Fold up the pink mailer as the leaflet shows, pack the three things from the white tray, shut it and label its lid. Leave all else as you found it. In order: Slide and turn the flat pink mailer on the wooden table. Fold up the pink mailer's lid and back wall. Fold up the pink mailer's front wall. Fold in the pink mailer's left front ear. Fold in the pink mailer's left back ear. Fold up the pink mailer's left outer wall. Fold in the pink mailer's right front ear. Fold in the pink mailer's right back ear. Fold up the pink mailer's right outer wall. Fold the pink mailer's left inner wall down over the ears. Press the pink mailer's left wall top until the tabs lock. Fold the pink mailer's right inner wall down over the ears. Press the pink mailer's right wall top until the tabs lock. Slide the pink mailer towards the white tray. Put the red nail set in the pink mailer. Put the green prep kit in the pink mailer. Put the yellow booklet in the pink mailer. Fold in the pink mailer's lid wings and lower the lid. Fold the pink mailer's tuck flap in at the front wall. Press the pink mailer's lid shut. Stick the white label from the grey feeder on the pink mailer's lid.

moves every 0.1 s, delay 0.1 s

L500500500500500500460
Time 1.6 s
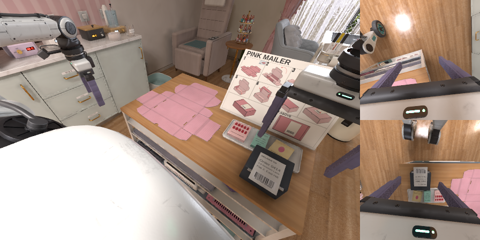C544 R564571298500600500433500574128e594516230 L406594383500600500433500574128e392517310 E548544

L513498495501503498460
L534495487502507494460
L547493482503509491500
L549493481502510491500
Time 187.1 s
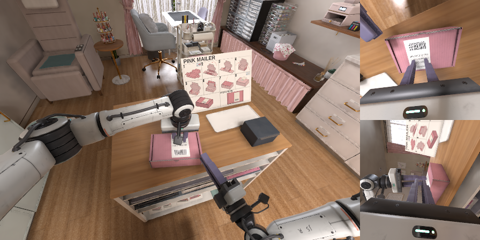C548 R525622316456502590501600498031e617577264 L499634340499598521400500492030e432567293 E497548

R530488500 L500498500
R530489500 L500493498
R529488501 L501493488
R527488500 L502498478
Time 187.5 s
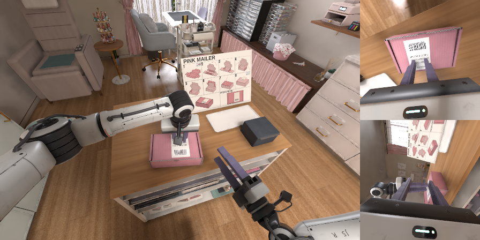C548 R538617316456502590501600498060e627566257 L500633339499598521400500493030e432566293 E497548

R517493500 L501503484
L500506495
L500508500
L500507500
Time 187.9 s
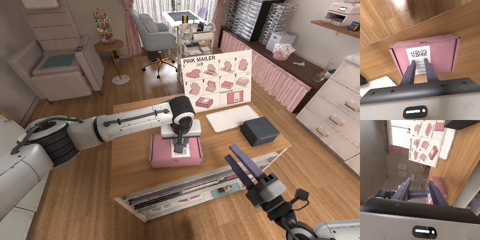C548 R544614316456502590501600498060e629562255 L500634333499598521400500492030e431568292 E497548

L500498500e499495502
L500493498
L501493488
L501498479
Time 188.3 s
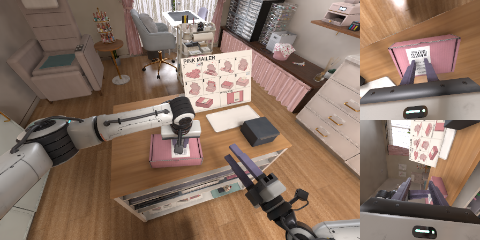C548 R544614316456502590501600498060e629562255 L500633332499598521400500492030e430567293 E497548

L501503485
L501506495
L501508499
L500507500
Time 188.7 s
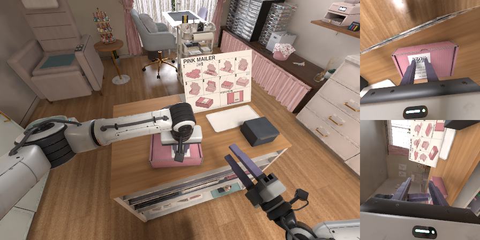C548 R544614316456502590501600498060e629562255 L500635327499598521400500492030e429569292 E497548

L500504500
hold
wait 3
R500501500
hold
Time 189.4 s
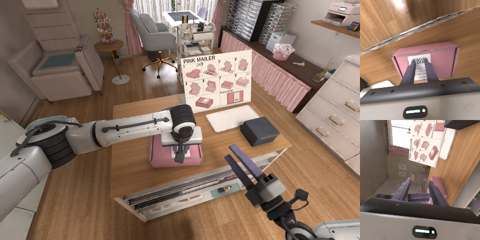C548 R544615316456502590501600498060e629563255 L501635327499598521400500492030e429569292 E497548

hold
hold
L499486500
L498469500
L490462499
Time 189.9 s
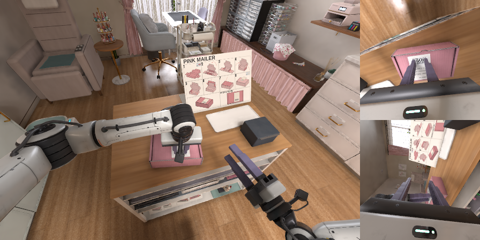C548 R544615316456502590501600498060e629563255 L500631327499598521400500492030e429567293 E497548

L479466496500500500540
L470474494500500500540e471486498
L465481493499500500540
L462485493499500501540
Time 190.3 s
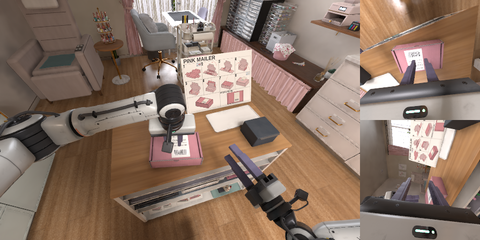C548 R544615316456502590501600498060e629563255 L490617325499598522400501493033e416561292 E497548

L461486493500500501536
L461486492
L462486493
L462486493
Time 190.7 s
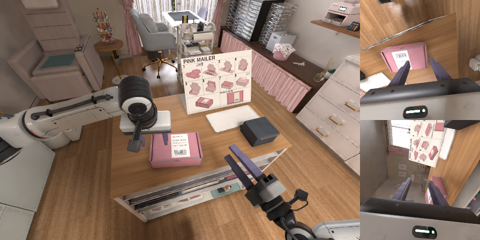C548 R544615316456502590501600498060e629563255 L473611321499598522400500493075e401558285 E497548

L465487493
L478493495
hold
L500500500
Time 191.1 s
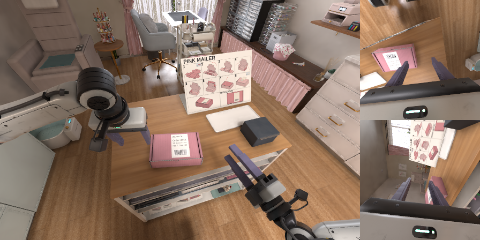C548 R544615316456502590501600498060e629563255 L461606319499598521400500493080e393556280 E497548

hold
hold
hold
hold
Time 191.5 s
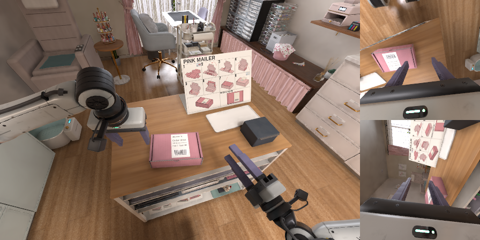C548 R544615316456502590501600498060e629563255 L461606319498598521400500493080e393556280 E497548

hold
hold
hold
hold
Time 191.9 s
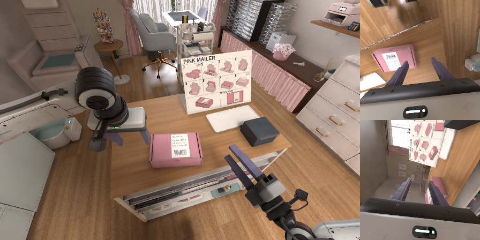C548 R544615316456502590501600498060e629563255 L461606319498598521400500493080e393556280 E497548

hold
hold
hold
hold
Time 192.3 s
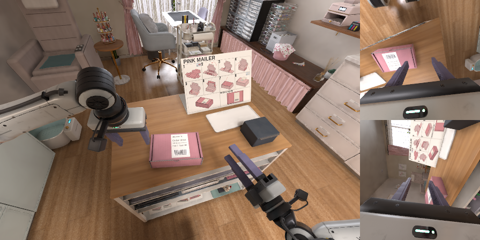C548 R544615316456502590501600498060e629563255 L461606319498598521400500493080e393556280 E497548

done
